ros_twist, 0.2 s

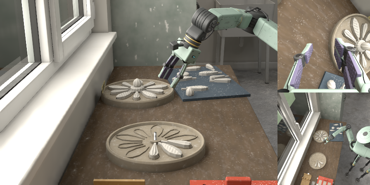R 708 106 127, 49 12 -87, 75 -57 35, 50. Base. Camera 269 1576 582, 34 -89 -31, -94 -35 -3

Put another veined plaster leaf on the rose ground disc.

twist: {linear: {x: 0.050, y: -0.302, z: 0.002}, angular: {x: -0.10, y: -0.02, z: -0.52}}
gripper: {position: 0.050}
cmd_vel: {linear: {x: 0.000, y: 0.000}, angular: {z: 0.00}}
